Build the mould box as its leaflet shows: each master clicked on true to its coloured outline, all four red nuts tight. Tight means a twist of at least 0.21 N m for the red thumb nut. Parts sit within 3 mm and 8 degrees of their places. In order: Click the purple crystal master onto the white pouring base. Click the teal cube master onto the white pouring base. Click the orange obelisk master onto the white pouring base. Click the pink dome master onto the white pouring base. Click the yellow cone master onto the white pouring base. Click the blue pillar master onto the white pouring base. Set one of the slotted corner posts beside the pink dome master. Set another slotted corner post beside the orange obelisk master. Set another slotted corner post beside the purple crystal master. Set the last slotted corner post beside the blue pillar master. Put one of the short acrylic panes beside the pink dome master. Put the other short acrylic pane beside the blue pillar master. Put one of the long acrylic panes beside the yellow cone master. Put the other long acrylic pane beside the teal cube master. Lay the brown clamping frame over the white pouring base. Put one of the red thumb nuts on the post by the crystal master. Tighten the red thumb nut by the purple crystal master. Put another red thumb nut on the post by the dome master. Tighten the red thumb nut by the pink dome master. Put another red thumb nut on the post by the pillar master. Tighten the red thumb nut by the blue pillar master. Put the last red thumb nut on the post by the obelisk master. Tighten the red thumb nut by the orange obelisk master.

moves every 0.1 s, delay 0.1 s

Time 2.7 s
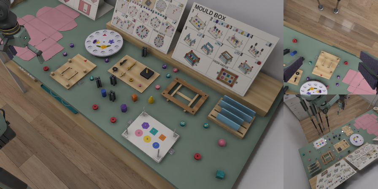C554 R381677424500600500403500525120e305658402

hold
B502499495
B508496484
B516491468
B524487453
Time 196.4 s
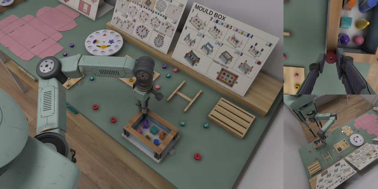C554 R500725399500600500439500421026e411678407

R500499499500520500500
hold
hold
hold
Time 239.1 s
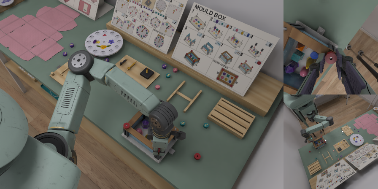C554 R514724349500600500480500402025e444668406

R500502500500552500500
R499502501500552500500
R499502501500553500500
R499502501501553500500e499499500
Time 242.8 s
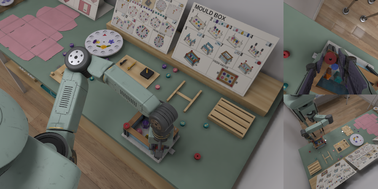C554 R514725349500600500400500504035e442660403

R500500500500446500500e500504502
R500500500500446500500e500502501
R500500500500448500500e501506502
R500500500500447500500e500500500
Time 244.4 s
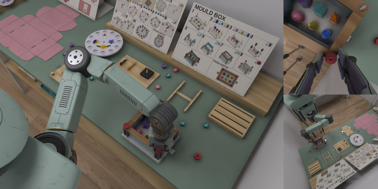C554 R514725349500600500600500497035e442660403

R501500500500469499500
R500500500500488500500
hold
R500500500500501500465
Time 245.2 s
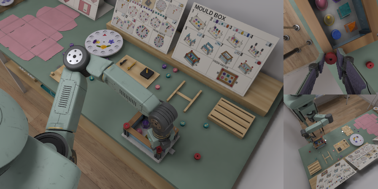C554 R514725349500600500590500543026e442659403

hold
hold
hold
hold
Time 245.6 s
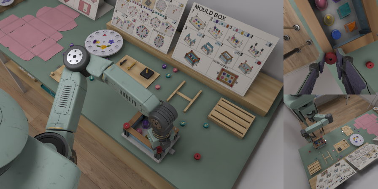C554 R514725349500600500590500543025e442659403

hold
R500500500500523500500
R500500500500546500500
R500500500500555500500e505524507
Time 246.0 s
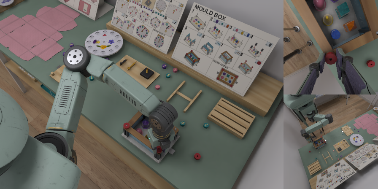C554 R514725349500600500595500531025e442661404

R500500500500557500500
R500500500500557500500
R499500500500556500500
R499500500500557501500e506521503
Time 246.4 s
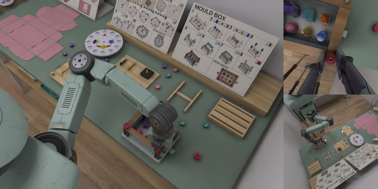C554 R514725349500600500587500451025e444670406

R499500500500557501500
R499500500500557500500e502509501
R499500500500556500500e499498500
R499499500500556500500
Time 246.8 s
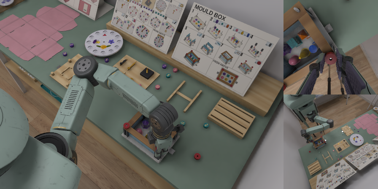C554 R515725349500600500521500402025e446677407

R499499500500557501500e501501500
R499499500501556501500e500496500
R499499500500557500500
R499499501500556500500e499496499
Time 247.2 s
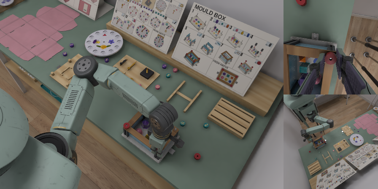C554 R515725349500600500442500419025e446677407

R499499501500556500500
R499499501501556500500e500500500
R500499501501556500500e498494500
R500499501501557500500
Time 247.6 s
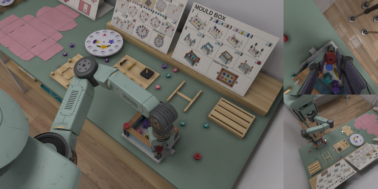C554 R514725349500600500401500488025e446678407

R500499501500556500500e502505500
R500499501500557500500e498496500
R500499501500556500500
R500499501501557500500e499497500
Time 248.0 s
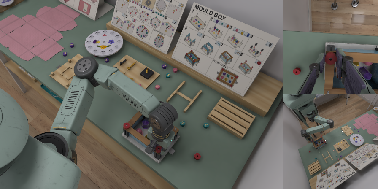C554 R514725349500600500424500565025e446677407

R500499501500556500500e499494499
R500499500500556500500
R500499500500555500500
R500499500500546500500
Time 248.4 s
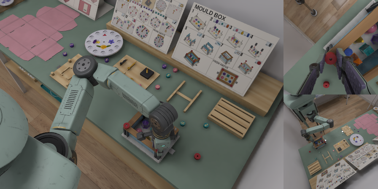C554 R514725349500600500497500600025e446677407

R500499500500532500510
R500499500500518500500
hold
hold
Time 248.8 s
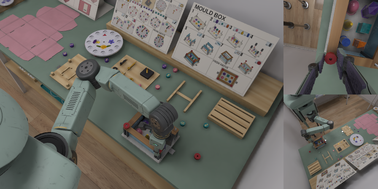C554 R514725349500600500547500589032e448682407

hold
hold
R500500500500492500500
R500500499500481500500
R500500499500466500500
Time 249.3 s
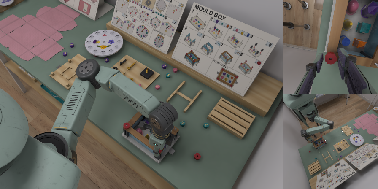C554 R514725349500600500543500590035e448681407

R501500500500455500500
R500500500500449500500
R500500500500447500500
R500500500500446500500
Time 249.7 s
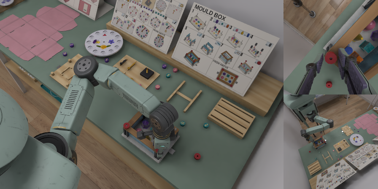C554 R514725349500600500484500599035e446676407

R500500500500446500500
R500500500500447500500
R500499500500447500500
R500499500500448499500
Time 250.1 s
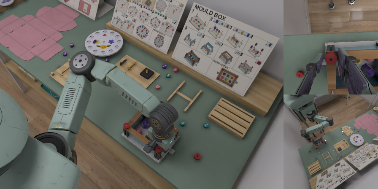C554 R514725349500600500418500557035e444668405

R500500500500447499500
R500500500500447500500e497489497
R500500500500447500500e500498499
R500500500500446500500e500498499
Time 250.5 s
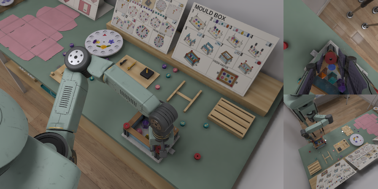C554 R514724349500600500401500484035e443661404

R500500500500447500500e500502501
R500500500500447500500
R500500500500447500500e500502501
R500500500500446500500e499501501
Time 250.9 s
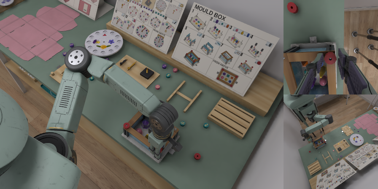C554 R515725349500600500442500419035e443660403

R500500500500448500500e499502501
R500500500500446500500e499500500
R500500500500447500500e501504501
R500500500500448500500e500502501
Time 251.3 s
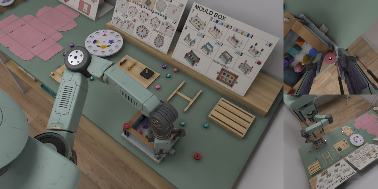C554 R514725349500600500518500402035e443661403

R500500500500447500500e499498500
R500500500501448500500e500501501
R500500500501447500500
R500500500500447500500e500502501
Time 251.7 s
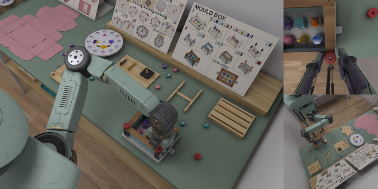C554 R514724349500600500582500443035e443661404

R499500500500448500500e500502501
R500500500500448500500
R500500500500451500500
R500500500500469500500
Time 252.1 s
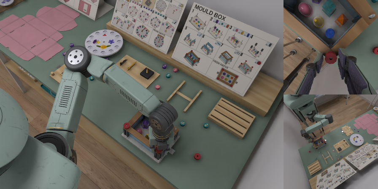C554 R514725349500600500598500518035e442659403

R500500500
hold
R500500500500500500465
hold
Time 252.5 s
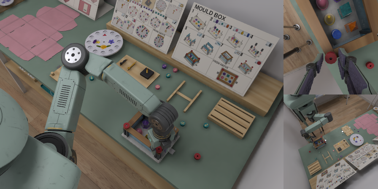C554 R514725349500600500590500544035e442655402

hold
hold
hold
hold
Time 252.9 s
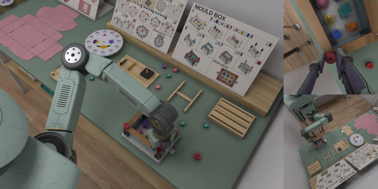C554 R515725349500600500590500544026e442655402

hold
hold
hold
hold
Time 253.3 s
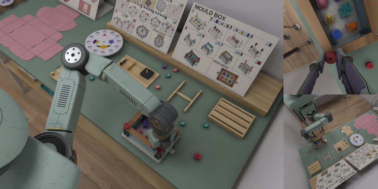C554 R515725349500600500590500544025e442655402

R500500500500523500500e502513505
R500500500500547500500
R500500500500557500500
R500499500500555500500
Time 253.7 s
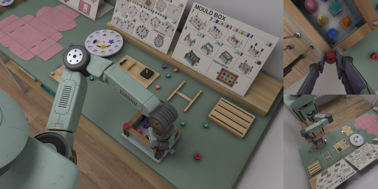C554 R514725349500600500599500512025e442660403

R500499500500555500500e506524506
R500499500500557500500
R500499500500557500500
R500499500500556500500
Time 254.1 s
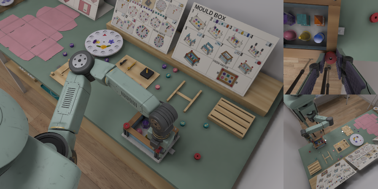C554 R514725349500600500576500435025e444669406

R501499500500557500500
R501499500500557500500
R501499500500556501500e503503500
R501499499500556501500
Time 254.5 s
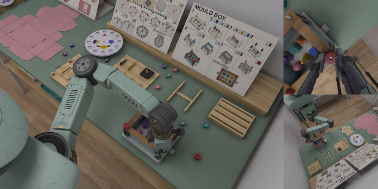C554 R514725349500600500502500400025e446677407

R501499499500556500500e502503500
R501499499500556500500e500494499
R500499499500556500500
R500499499500556500500e499498500
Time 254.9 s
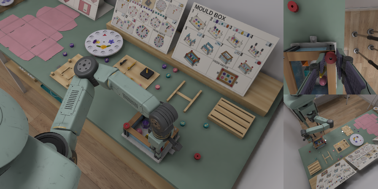C554 R514725349500600500428500431025e446677407

R500499499500556500500e499494499
R500499499500557500500
R500499499500557500500e501502500
R500499499500556500500e499497500
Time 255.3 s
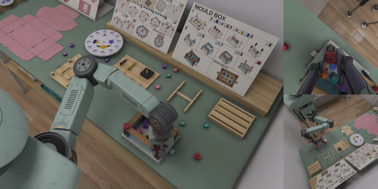C554 R514725349500600500400500508025e446677407

R500499499500556500500
R500499499500557500500e500497499
R500499499500557500500e500496499
R500499499500556501500
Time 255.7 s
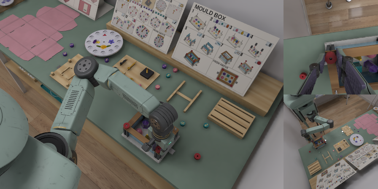C554 R515725349500600500439500579025e446677407

R500499499500556501500e501499500
R500499499500555500500e500496499
R500499499500545500500
R500499499500532500510
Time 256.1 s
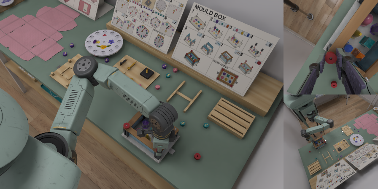C554 R515725349500600500517500599025e446677407

R500499499500518500500
R499499500
hold
hold
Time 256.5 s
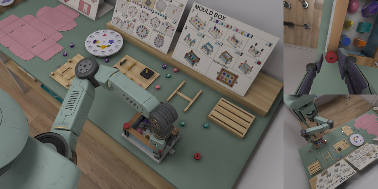C554 R514724349500600500546500589035e447679407

hold
R500500500500478500500
R500500500500455500500
R500500500500446500500
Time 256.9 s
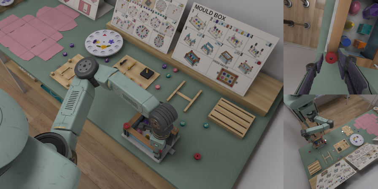C554 R514724349500600500534500594035e447678407

R500500500500446500500
R501500500500445500500
R500500500500445500500
R500500500500445500500
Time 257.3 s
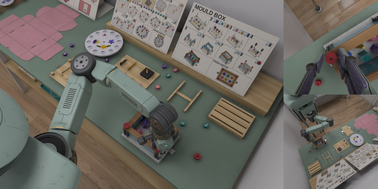C554 R515725349500600500457500590035e445670406

R500500500500446500500
R500500500500446499500
R500499500500446499500e496489497
R500499500500445500500e499496499
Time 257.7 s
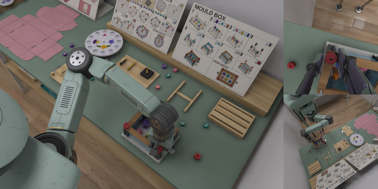C554 R515725349500600501405500531035e443662404

R500500500499445500500e500503501
R500501500500445500500e499503502
R500500500500446500500e498498500
R500500500500446500500e499501501
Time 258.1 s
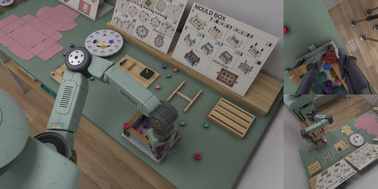C554 R514725349500600500412500452035e443661404

R500500500500445500500
R500500500500446500500e500502501
R500500500501445500500e499500501
R500500500500445500500e500501500
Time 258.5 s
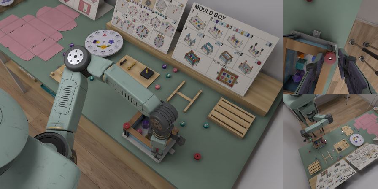C554 R514724349500600500473500404035e443661403

R500500500500446500500e499499500
R500500500500446500500e501504501
R500500500501445500500e500501501
R500500500500445500500e499497499
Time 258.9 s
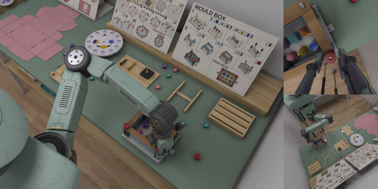C554 R515725349500600500551500414035e443661404

R500500500500447500500e500501500
R500500500500447500500e499497499
R500500500500445500500e500502501
R499500500500444500500e500498499
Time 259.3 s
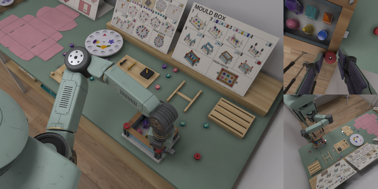C554 R515725349500600500597500477035e442661403

R500500500500448500500
R500500500500469500500
R500500500500489500500
hold
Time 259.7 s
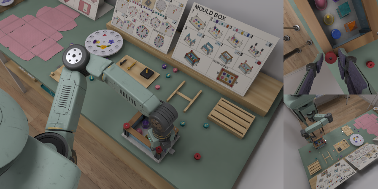C554 R514725349500600500590500544035e442657402

R500500500500500500465
hold
hold
hold
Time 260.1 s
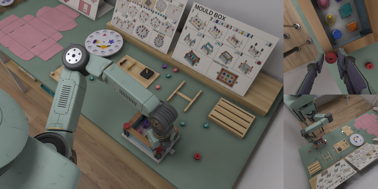C554 R514725349500600500589500546029e442657402

hold
hold
hold
hold
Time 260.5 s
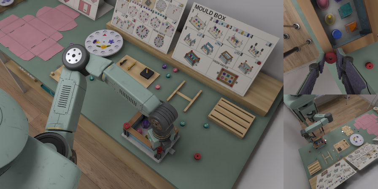C554 R515725349500600500589500545026e442657402

hold
hold
R500500500500521500500e502511504
R500500500500543500500
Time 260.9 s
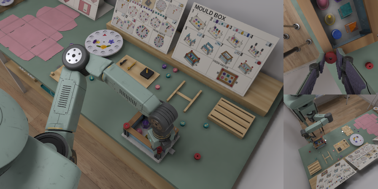C554 R514725349500600500591500542025e442657402

R500499500500551500500
R500499500500552500500e505522506
R500499500500552500500
R500499500500553500500
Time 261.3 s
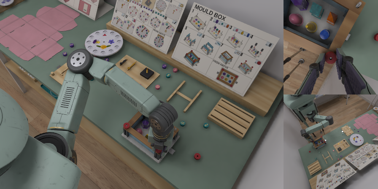C554 R514725349500600500595500470025e443665405

R500499500500553500500
R500499500500552500500
R500499500500552500500e506519502
R500499500500552500500
